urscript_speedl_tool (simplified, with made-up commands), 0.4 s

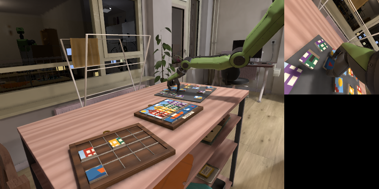R 215 304 1110, 13 97 18, -80 0 60, 25, tips 15 19 124, 15 74 125, 7 44 63, -10 43 56. Base. Camera 335, -1 29 96, 100 5 0

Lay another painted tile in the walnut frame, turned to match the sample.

speedl(in_tool([0.065, -0.065, -0.092, 0.00, -0.02, -0.15]), a=5)
rq_move(229)
set_thumb([0.000, 0.000, 0.000])
set_index([0.000, 0.000, 0.000])
set_middle([0.000, 0.000, 0.000])
set_ring([0.000, 0.000, 0.000])
set_base([0.000, 0.000, 0.000])
